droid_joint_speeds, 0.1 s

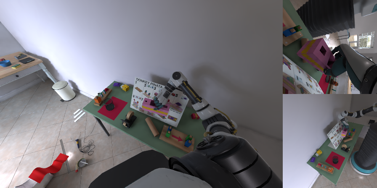R joints 14 49 104 101 -105 -117, 390 -307 232, 36 35 -86, -70 71 0, 35, tips 14 14 124, 15 82 126, 6 45 62, -10 43 56, -22 42 51. Torso joints 445. Base. Head -25 46. Camera 65 -40 769, 63 -29 -72, -42 -91 0

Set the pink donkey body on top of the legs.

[0.00, -0.01, 0.01, -0.01, 0.00, 0.02, 0.79, 0.000, 0.000, 0.000, 0.000, 0.000, 0.000, 0.000, 0.000, 0.000, 0.000, 0.000, 0.000, 0.000, 0.000, 0.000, 0.000, -0.135, -0.097, -0.16, 0.00, 0.00]
